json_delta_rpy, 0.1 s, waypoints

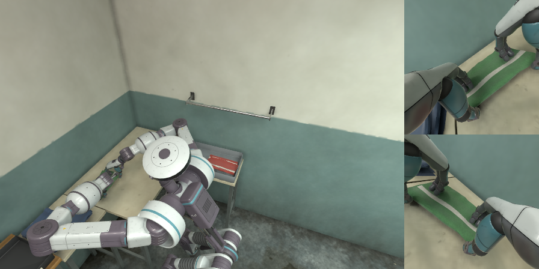R 754 -141 826, 7 2 -100, 95 29 8, 57, tips 22 20 154, 30 97 155, 6 97 154. L 726 38 827, 7 1 -100, -100 -1 -7, 56, tips 21 -20 153, 30 -97 155, 6 -97 154. Base. Camera -338 661 2093, 33 -73 -59, -91 -42 1

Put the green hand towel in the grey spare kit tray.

{"right": {"position": {"x": 3.4, "y": 0.0, "z": -2.0}, "rotation": {"roll": -0.2, "pitch": 1.0, "yaw": -0.5}, "grip": 0.39, "thumb": {"thumb_x": 0.0, "thumb_y": 5.3, "thumb_z": 0.0}, "index": {"index_x": 0.1, "index_y": -6.4, "index_z": 0.0}, "middle": {"middle_x": 0.0, "middle_y": -6.5, "middle_z": 0.0}}, "left": {"position": {"x": 2.6, "y": 1.2, "z": -0.9}, "rotation": {"roll": 0.2, "pitch": -0.5, "yaw": 0.0}, "grip": 0.40, "thumb": {"thumb_x": 0.0, "thumb_y": -4.0, "thumb_z": 0.0}, "index": {"index_x": 0.0, "index_y": 6.3, "index_z": 0.0}, "middle": {"middle_x": 0.0, "middle_y": 5.5, "middle_z": 0.0}}, "base": {"forward": -0.1, "left": -0.1, "turn_left": 0.0}}
